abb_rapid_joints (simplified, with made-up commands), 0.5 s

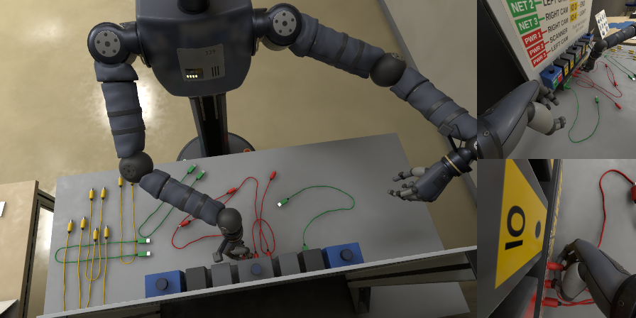R joints 52 4 -75 62 -142 67 -1, 612 57 43, 53 59 -61, -16 -64 -76, 1, tips 14 36 105, 18 59 108, 6 45 63, -10 43 56, -22 42 51. L joints 55 66 -36 55 112 -95 -42, 499 491 297, -29 -37 -88, -79 62 0, 15, tips 15 -25 124, 15 -68 125, 7 -43 74, -10 -40 66, -22 -39 60. Torso joints 854. Base. Camera 710 6 1108, -40 7 -91, 15 99 1
T_ROB_R: MoveAbsJ [51.9,4.2,-75.3,62.5,-142.3,67.0,-1.3], v10, fine, tool0;
T_ROB_R: g_MoveTo 1.1;
T_ROB_R: Set_thumb [14.2,35.8,105.2];
T_ROB_R: Set_index [18.2,58.9,107.9];
T_ROB_R: Set_middle [6.2,45.0,62.5];
T_ROB_R: Set_ring [-10.0,43.4,56.3];
T_ROB_R: Set_little [-21.5,41.5,51.2];
T_ROB_L: MoveAbsJ [54.9,65.7,-36.4,55.2,112.1,-95.5,-41.6], v10, fine, tool0;
T_ROB_L: g_MoveTo 15.4;
T_ROB_L: Set_thumb [15.0,-25.3,124.2];
T_ROB_L: Set_index [15.0,-68.4,125.5];
T_ROB_L: Set_middle [6.7,-43.0,74.0];
T_ROB_L: Set_ring [-10.0,-40.0,66.0];
T_ROB_L: Set_little [-21.5,-39.2,59.6];
Set_torso [853.5];
Set_base [0.0,0.0,0.0];

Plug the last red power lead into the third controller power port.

T_ROB_R: MoveAbsJ [52.3,5.1,-77.2,64.0,-142.8,66.3,1.4], v20, fine, tool0;
T_ROB_R: g_MoveTo 0.4;
T_ROB_R: Set_thumb [21.3,59.8,88.9];
T_ROB_R: Set_index [24.2,33.1,89.1];
T_ROB_R: Set_middle [6.2,45.0,62.4];
T_ROB_R: Set_ring [-10.1,43.5,56.0];
T_ROB_R: Set_little [-21.1,41.5,51.5];
T_ROB_L: MoveAbsJ [54.8,65.7,-36.4,55.2,112.1,-95.4,-41.6], v10, fine, tool0;
T_ROB_L: Set_thumb [14.9,-24.5,124.0];
T_ROB_L: Set_index [14.8,-68.1,125.4];
T_ROB_L: Set_middle [6.6,-43.1,74.2];
T_ROB_L: Set_ring [-10.0,-40.2,66.2];
T_ROB_L: Set_little [-21.3,-39.0,59.7];
Set_base [0.2,0.0,0.0];
